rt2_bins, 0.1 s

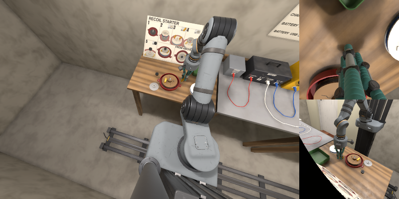R 596 77 826, 0 0 -100, -4 -100 1, 15. Base. Camera -1 187 1561, 41 12 -90, 29 -96 0

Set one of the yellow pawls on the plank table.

0 127 128 126 129 128 128 230 128 128 128
